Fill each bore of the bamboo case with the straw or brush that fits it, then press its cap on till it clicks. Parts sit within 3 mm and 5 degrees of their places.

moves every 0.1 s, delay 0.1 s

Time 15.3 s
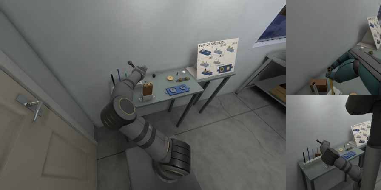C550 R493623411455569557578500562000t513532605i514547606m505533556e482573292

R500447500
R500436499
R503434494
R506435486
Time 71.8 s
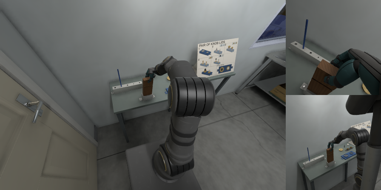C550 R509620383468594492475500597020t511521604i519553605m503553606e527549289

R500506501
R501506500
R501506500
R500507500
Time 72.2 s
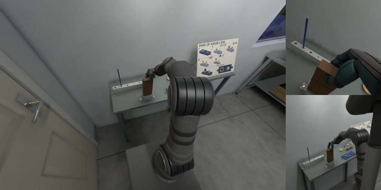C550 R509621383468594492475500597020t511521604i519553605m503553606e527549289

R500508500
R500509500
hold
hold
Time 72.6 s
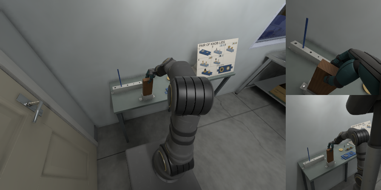C550 R509621383467594493475499597020t512520604i519553605m503553605e527549290

R500508501
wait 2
Rt503518495i499489496m500493497
R500509500t500503500i500498500m500499500
Rt500499500i500501500m500501500
Rt499499500i500502500m500502500
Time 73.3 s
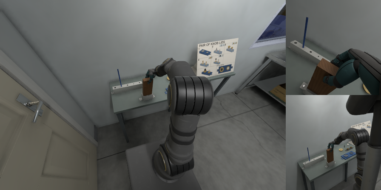C550 R509622383468594492475499597022t513519605i519553605m503554606e527549290

Rt499499500i500502500m500502500
Rt499498500i500503500m500502500
R500499501t500494500i500509500m500508500
R500497501i499509500m500509500
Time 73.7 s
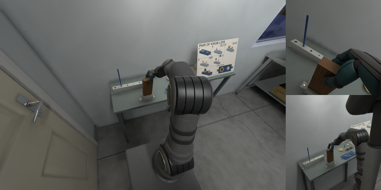C550 R509624383468594492475500597027t512517605i519556605m503556606e527549290

R500487501t501497500
R500477500
R501465500t500501500
R503458499
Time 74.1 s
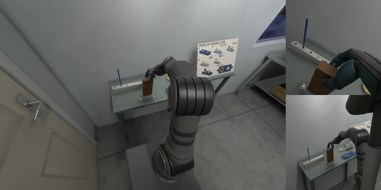C550 R509619383468594492475500597039t513513605i518564605m503565606e527549289

R512458495
R523461490
R534467486
R539473483
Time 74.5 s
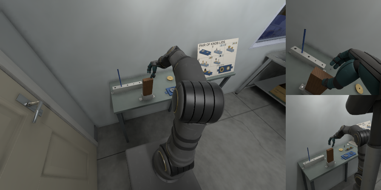C550 R513605381468594492475500597038t513514605i518564605m503565606e529548284

R535480485
R527485488
R516491494
hold
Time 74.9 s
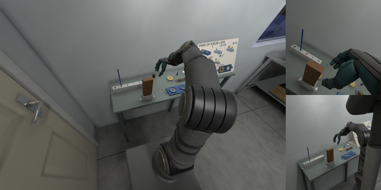C550 R524599376468594492475499597038t513514605i518564605m503565606e531547279

R503499500
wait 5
R500501501
hold
hold
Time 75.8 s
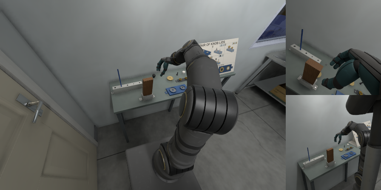C550 R525598375468594492475500597038t513514605i518564605m503565606e532547279

hold
hold
hold
hold
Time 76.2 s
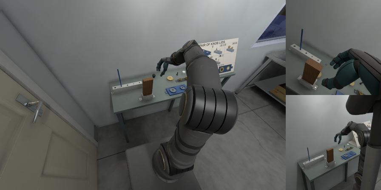C550 R525598375468594492475500597038t513514605i518564605m503565606e532547279

hold
hold
hold
hold
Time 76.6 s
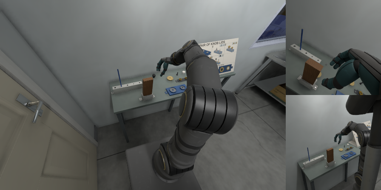C550 R525598375468594492475500597038t513514605i518564605m503565606e532547279

done
